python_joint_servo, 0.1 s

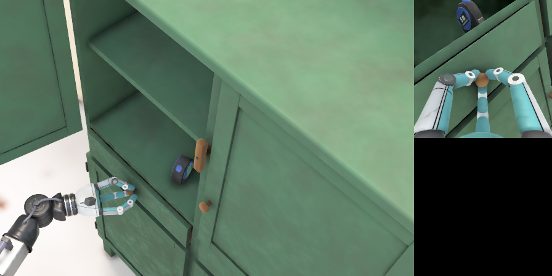R joints 61 78 78 -89 -51 -120, 251 -749 775, -37 -93 -1, -45 19 -87, 11, tips 0 -14 145, 12 6 144, -12 6 144. Torso joints 299. Camera -445 -317 2176, 42 -41 -81, -62 -78 8
arm.servo_j([1.058, 0.078, 0.078, -1.554, -0.897, -2.090])
arm.gripper.move(0.011)
arm.move_thumb(0.000, -0.014, 0.145)
arm.move_index(0.012, 0.006, 0.144)
arm.move_middle(-0.012, 0.006, 0.144)
torso.move(0.299)

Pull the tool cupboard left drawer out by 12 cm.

arm.servo_j([1.044, 0.070, 0.070, -1.560, -0.906, -2.086])
arm.gripper.move(0.016)
arm.move_thumb(0.000, 0.009, 0.131)
arm.move_index(-0.017, -0.010, 0.122)
arm.move_middle(0.017, -0.009, 0.123)
